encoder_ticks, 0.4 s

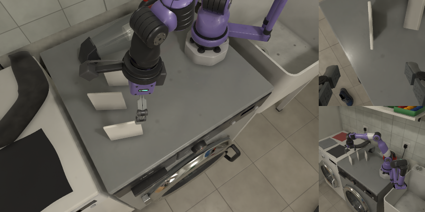R joints 12 22 79 28 70 -154, 357 -138 187, 8 -19 -98, -91 -41 0, 82. Camera 573 -28 615, -45 -12 -88, -22 98 -2
2188,2298,2945,2370,2843,297,82

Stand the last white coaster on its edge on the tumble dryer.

done
